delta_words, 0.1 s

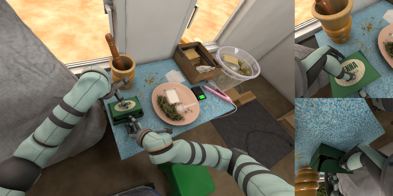R 0 482 184, -37 17 91, -41 85 -32, 0, tips 10 36 103, 16 43 105, 5 37 59. L -32 474 254, 55 80 -24, 34 -48 -81, 39, tips 13 -4 105, 13 -74 106, 5 -36 62. Base. Head -17 30. Camera 534, 13 85 51, 99 -15 0

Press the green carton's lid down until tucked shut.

R down 1 near 2t502502500i500499500m500500501 L right 1 down 4 near 3 tipaway 6 tipleft 3 close 4t500497500i500502500m500500497 B500500500
